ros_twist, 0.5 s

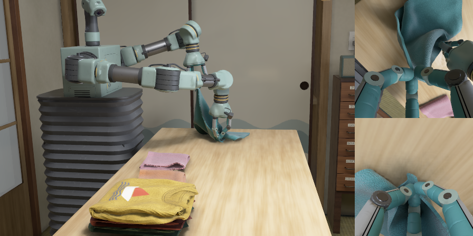R 575 -22 849, -6 10 -99, -100 -3 6, 0, tips 0 -4 147, 7 3 147, -6 4 148. L 471 61 1050, 10 -2 -99, 99 -1 10, 2, tips 0 9 145, 5 -6 143, -6 -7 143. Base. Camera 737 -1786 1290, -19 96 -20, 98 18 -3

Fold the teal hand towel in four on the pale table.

right_twist: {linear: {x: 0.000, y: -0.001, z: 0.007}, angular: {x: 0.00, y: 0.00, z: 0.00}}
right_gripper: {position: 0.036}
right_thumb: {thumb_x: 0.000, thumb_y: 0.000, thumb_z: 0.000}
right_index: {index_x: 0.001, index_y: 0.001, index_z: 0.002}
right_middle: {middle_x: 0.000, middle_y: 0.000, middle_z: 0.000}
left_twist: {linear: {x: 0.000, y: 0.000, z: 0.000}, angular: {x: 0.00, y: 0.00, z: 0.00}}
left_gripper: {position: 0.011}
left_thumb: {thumb_x: 0.000, thumb_y: 0.000, thumb_z: 0.000}
left_index: {index_x: 0.000, index_y: 0.000, index_z: 0.000}
left_middle: {middle_x: 0.000, middle_y: 0.000, middle_z: 0.000}
cmd_vel: {linear: {x: 0.000, y: 0.000}, angular: {z: 0.000}}
